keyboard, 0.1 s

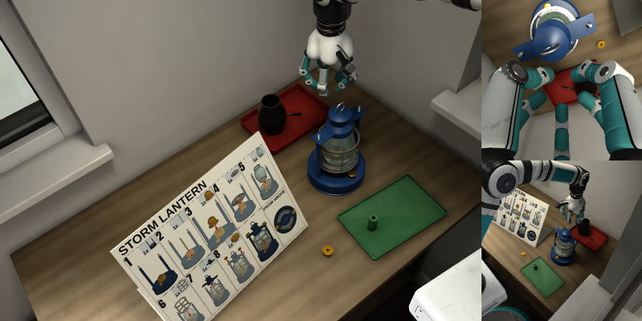R 116 752 804, 0 100 0, -78 0 63, 41, tips 0 -28 147, 28 -9 147, 17 24 147, -17 23 147, -27 -9 147. Base. Camera 1065, -9 78 61, 99 12 0

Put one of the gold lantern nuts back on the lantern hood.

> a18 f14 w8 q8 x11 thumb 0 3 0 index -2 0 0 middle -1 -2 0 ring 2 -2 1 little 2 1 0
